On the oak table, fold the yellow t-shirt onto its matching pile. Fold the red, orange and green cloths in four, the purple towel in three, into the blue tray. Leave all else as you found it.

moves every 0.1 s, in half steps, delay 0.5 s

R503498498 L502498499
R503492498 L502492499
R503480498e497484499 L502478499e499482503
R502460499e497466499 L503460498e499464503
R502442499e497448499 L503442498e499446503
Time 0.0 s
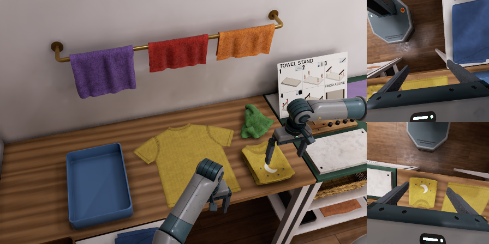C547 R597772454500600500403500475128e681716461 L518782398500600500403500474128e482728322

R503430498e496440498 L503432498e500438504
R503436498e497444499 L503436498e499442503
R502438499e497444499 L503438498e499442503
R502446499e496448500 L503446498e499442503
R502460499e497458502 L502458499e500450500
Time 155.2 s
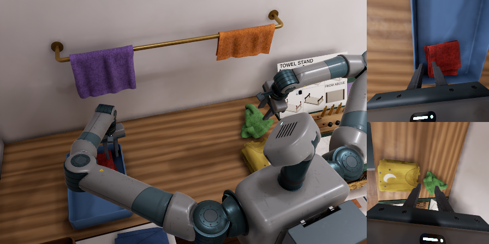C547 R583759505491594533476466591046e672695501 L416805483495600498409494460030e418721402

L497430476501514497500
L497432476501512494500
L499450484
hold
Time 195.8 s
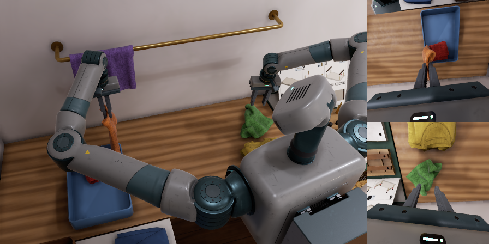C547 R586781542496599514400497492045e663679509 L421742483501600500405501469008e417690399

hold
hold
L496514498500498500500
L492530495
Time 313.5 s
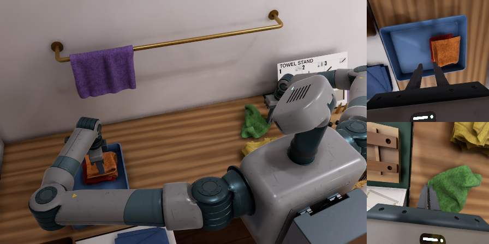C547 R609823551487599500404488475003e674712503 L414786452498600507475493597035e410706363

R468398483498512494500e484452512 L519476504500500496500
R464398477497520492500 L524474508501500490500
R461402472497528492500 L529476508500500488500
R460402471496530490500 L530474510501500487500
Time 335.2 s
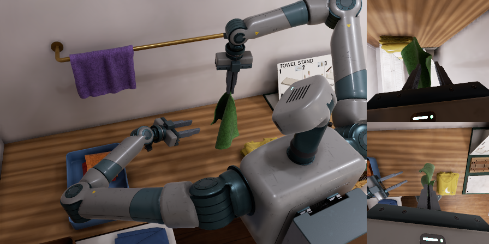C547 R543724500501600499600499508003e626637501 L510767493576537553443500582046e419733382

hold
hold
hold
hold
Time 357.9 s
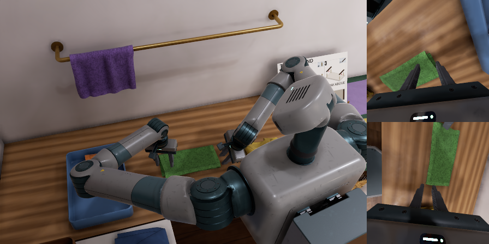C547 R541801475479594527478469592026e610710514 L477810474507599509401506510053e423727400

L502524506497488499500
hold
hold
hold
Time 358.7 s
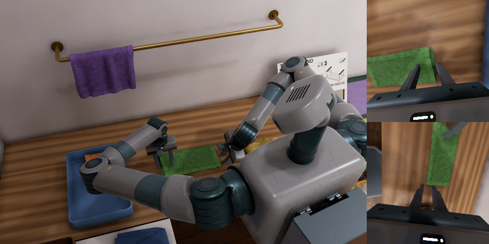C547 R541801475479594527478469592026e610710514 L477819479509600502403509478053e428733406

L503512498
L503512498
L502512499
L502512499
L502510499
L502508499
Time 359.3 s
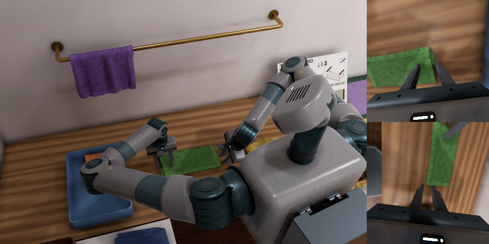C547 R541801475479594527478469592026e610710514 L477820479509600502403509478053e428733406

hold
hold
L504502500502500499497
L507502500501500497500
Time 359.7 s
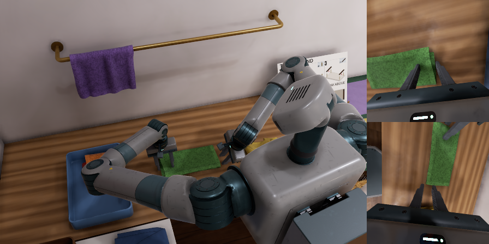C547 R541801475479594527478469592026e610710514 L477822479509600502403509478053e429734406

L512502500501500494497
L515502502501500494500
L515502502503500493497
L517502501503500493500
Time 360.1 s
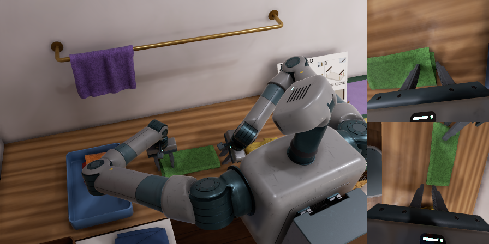C547 R541801475479594527478469592026e610710514 L477823479509600502403509478053e429735407

L517502501503500493497
L517504501500500493500
L513504499500500496497
hold
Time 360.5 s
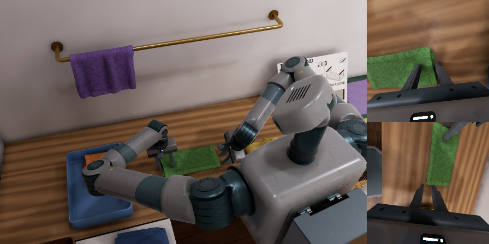C547 R541801475479594527478469592026e610710514 L478823479510599503403511478047e429735406

L506504498501500497497
hold
L503504498502500499497
L503504498500500500500
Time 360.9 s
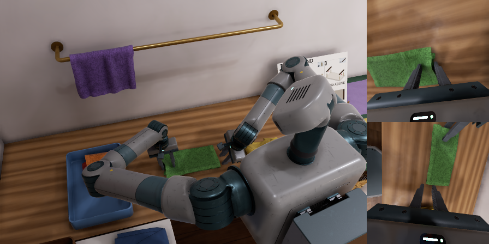C547 R541801475479594527478469592026e610710514 L480823480514599504403514478041e429736406

L503504498500500500497
hold
L502502496500500500497
L503502498500500500494
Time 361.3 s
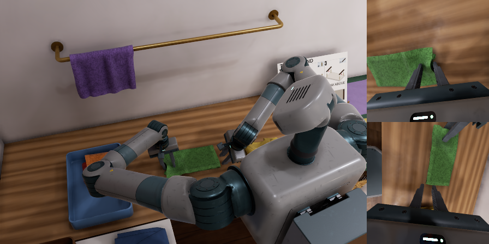C547 R541801475479594527478469592026e610710514 L481823480515599504404515478035e430736406

L506500498500500500494
L506500498500500500494
L506500498500500500494
L503500498500500500494
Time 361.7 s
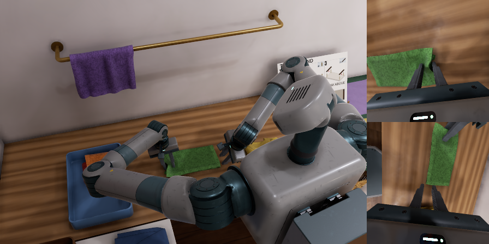C547 R541801475479594527478469592026e610710514 L481823480515599504404515478030e430736406

hold
L501500497500500500495
hold
hold
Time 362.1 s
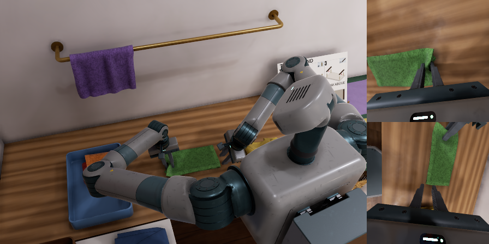C547 R541801475479594527478469592026e610710514 L482823480515599504404516478018e430736406

L505472497
L508442497500500500496
L511414498500500500504
L512404497
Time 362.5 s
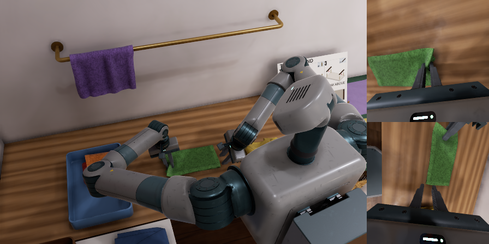C547 R541801475479594527478469592026e610710514 L482823480515599504404516478013e430736406

L514400496498502501504e487452513
L512402493e487450513
L509400492498500501504e486448511
L508400490
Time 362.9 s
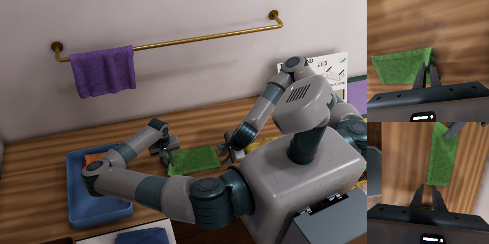C547 R541801475479594527478469592026e610710514 L482818480515599504404516478011e429735406

L510400489500500500504
L510400489
L503402486
L497402483498500501500
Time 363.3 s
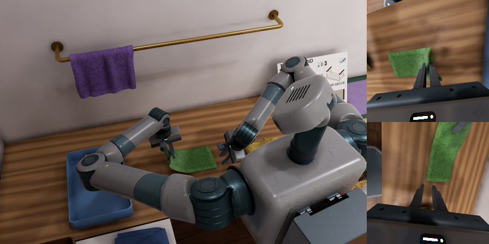C547 R541801475479594527478469592026e610710514 L484804480515599504404516478010e427728407

L486404478
L482406476498498504500
L478406473
L477408472498498504500
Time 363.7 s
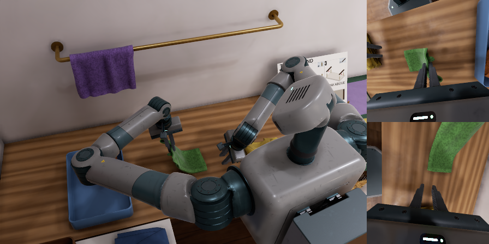C547 R541801475479594527478469592026e610710514 L485787478515599504404516478008e424720407

L472408470498498504500e485446484
L469414470498498504500e485448481
L459422465498498504500e482452469
L447430460498498504500e478458457
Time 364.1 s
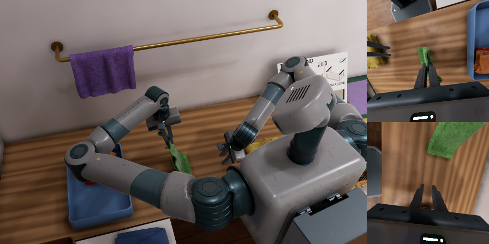C547 R541801475479594527478469592026e610710514 L483772475514599504404515478008e422713406

L439438456498498504500
L433442455498498504500
L433440455498498504500
L437444457498498504500
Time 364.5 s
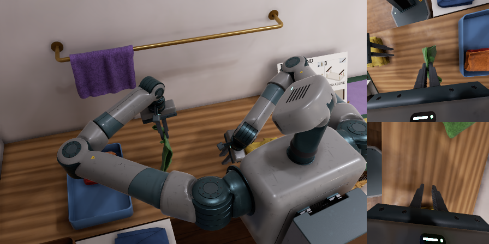C547 R541801475479594527478469593026e610710514 L478758471512599503404513477008e419705403

L456458468
L476476480
hold
L499496498499500503500
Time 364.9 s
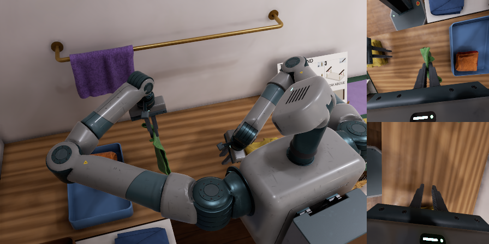C547 R541801475479594527478469592026e610710514 L468748464511599503404511476008e415698395

hold
hold
hold
hold
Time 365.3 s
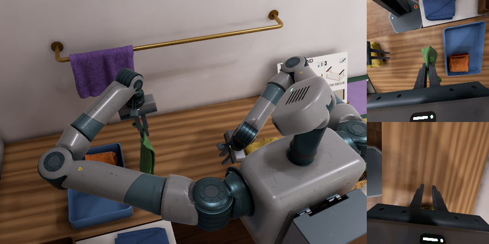C547 R541801475479594527478469592026e610710514 L461742460510600502404510475008e413695387

hold
hold
hold
hold
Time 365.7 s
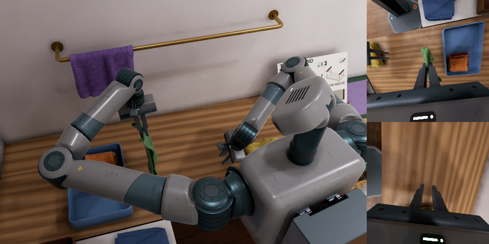C547 R541801475479594527478469592026e610710514 L461742460509600502404509475008e413695387

hold
hold
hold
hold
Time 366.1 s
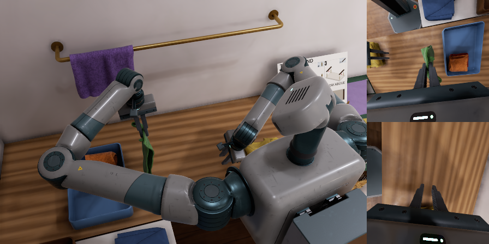C547 R541801475479594527478469592026e610710514 L461742460509600502404509475008e413695387

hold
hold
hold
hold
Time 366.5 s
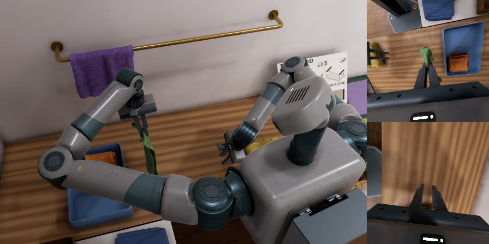C547 R541801475479594527478469592026e610710514 L461742460509600502404509475008e413695387

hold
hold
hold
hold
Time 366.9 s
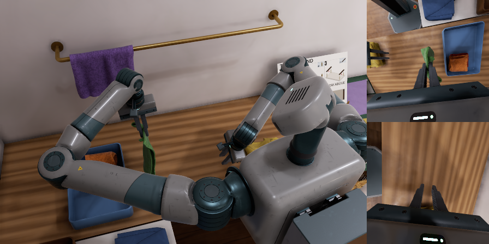C547 R541801475479594527478469592026e610710514 L461742460509600502404509475008e413695387

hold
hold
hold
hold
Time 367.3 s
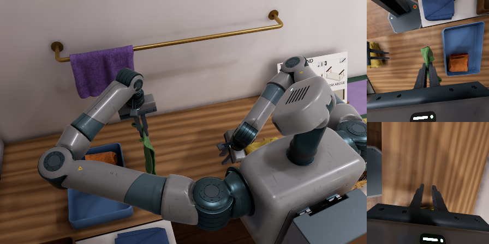C547 R541801475479594527478469592026e610710514 L461742460509600502404509475008e413695387

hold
L481496486
L460494473499498503500
L442492464
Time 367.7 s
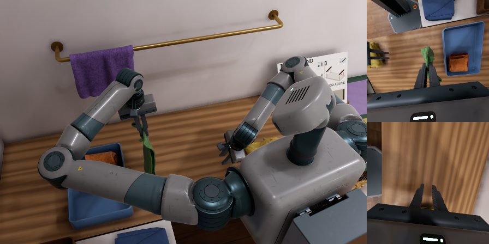C547 R541801475479594527478469592026e610710514 L461742460509600502404509475008e413695387

L436492458
L434492459499500503500
L434494459
L434494459e491494442
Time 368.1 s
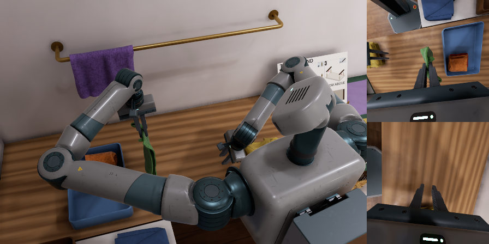C547 R541801475479594527478469592026e610710514 L460742459509600502404509475008e412695387

L434494459499500503500
L434496459
L434498459498500504500
L432500460
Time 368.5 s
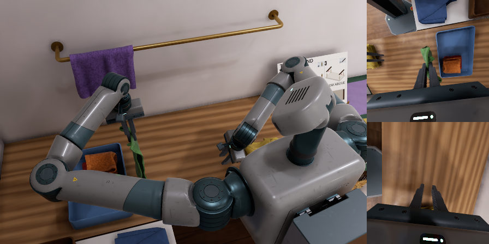C547 R541801475479594527478469592026e610710514 L449741453508600502404508475008e410695377

L432502460499500506500
L432502460
L435504461
L444518467
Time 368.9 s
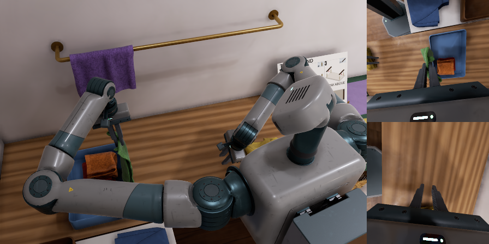C547 R541801475479594527478469593026e611710514 L438741446507600502404508475008e409694367

L454534472499500506500
L466552479
L474564486499500506500
L480570491
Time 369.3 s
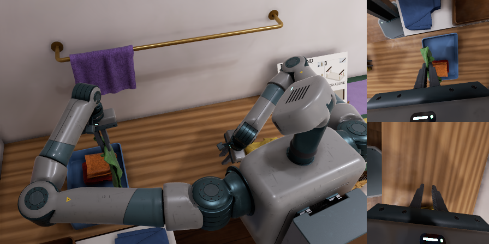C547 R541801475479594527478469592026e611710514 L426741440506600501403506475008e409694359

L486572492499498506500
L483572492e501514494
L479570492499500506500e501512490
L469568489
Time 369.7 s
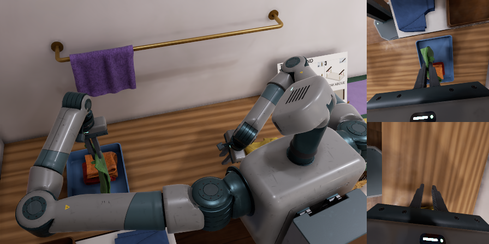C547 R541801475479594527478469592026e611710514 L419747436504600501403504475008e409695353

L462562489500500504500
L455558486500500504500
L453556485500500507500
L449554483498500508500
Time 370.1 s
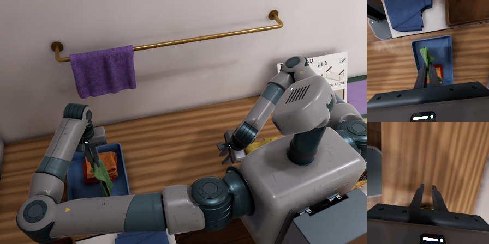C547 R541801475479594527478469592026e611710514 L416759435502600500403502474008e409698351

L446554482498500508500
L444552483498500508500
L444552483498500508500
L443550484499500510500
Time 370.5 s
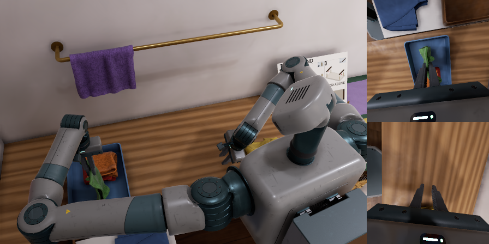C547 R541801475479594527478469592026e611710514 L409770434501600500403501475008e409700349

L442548482498500511500
L442548482498500511500
L444544483498500511500
L459532488
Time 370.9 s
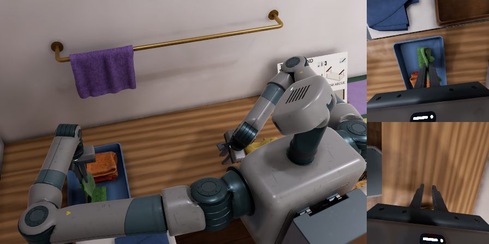C547 R541801475479594527478469592026e611710514 L400779431497600499403497475008e410702347

L479516492
L492504495500500504500
hold
hold
